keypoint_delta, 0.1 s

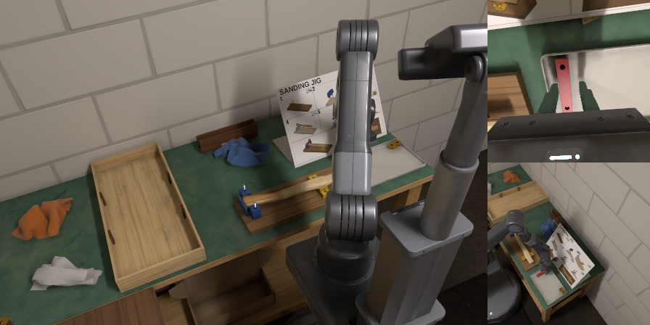R 337 1015 1124, 0 100 0, 92 0 39, 35. Base. Camera 1050, -5 66 75, 100 7 0

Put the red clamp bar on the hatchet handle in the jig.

R498500500499500499499501499 B500500500
